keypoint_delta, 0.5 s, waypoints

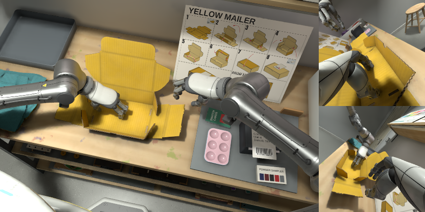R 101 798 414, -21 97 12, -85 -24 47, 39, tips 14 23 134, 25 79 136, 6 78 135, -11 44 71. L -164 951 436, 1 100 0, -98 1 18, 66, tips 12 -9 133, 26 -92 135, 7 -90 135, -11 -44 70. Base. Camera 969, 2 90 44, 100 -2 0

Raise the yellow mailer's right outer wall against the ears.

R541596475468498506460483471t500500500i500500500r500500500 L499512500503500499494501500t500497501i500500500m500499500r500500499 B500500500
